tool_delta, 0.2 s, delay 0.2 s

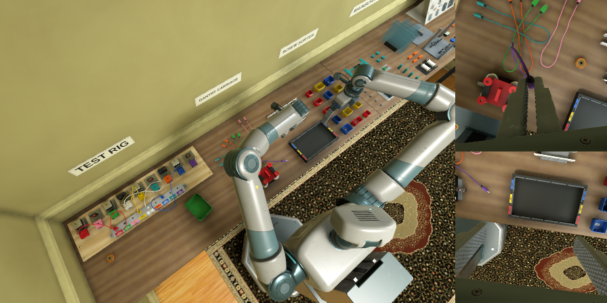R 521 950 617, 0 100 0, 81 0 59, 128. L 234 1016 542, -17 98 12, 44 -4 90, 11. Base. Camera 1353, 0 92 40, 100 0 0

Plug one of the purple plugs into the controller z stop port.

R500500500 L524480395489516493489 B500500500
